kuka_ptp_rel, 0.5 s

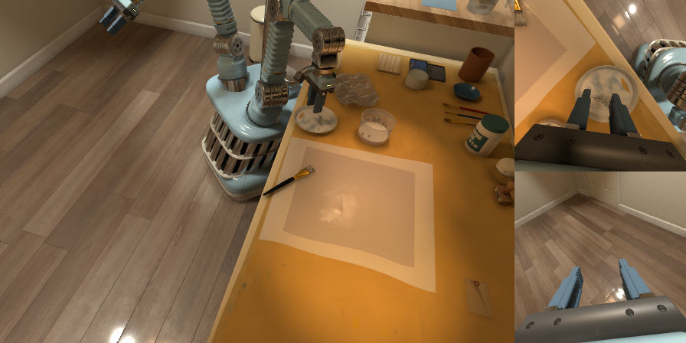R joints -22 3 5 97 134 -39 34, 579 -128 898, 81 12 -57, 14 -99 0, 60. L joints 78 -28 -1 95 -3 91 95, 93 510 842, 2 2 -100, -10 -99 -3, 32. Torso joints 229. Camera 734 1226 1580, -35 -56 -75, -88 47 5

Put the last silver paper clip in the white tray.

R: PTP_REL {A1 0.00, A2 -0.01, A3 -0.01, A4 0.06, A5 -0.05, A6 0.05, A7 0.05}
L: PTP_REL {A1 6.55, A2 -2.66, A3 1.49, A4 2.14, A5 2.57, A6 0.57, A7 -5.06}
L: GRIP(31.0)
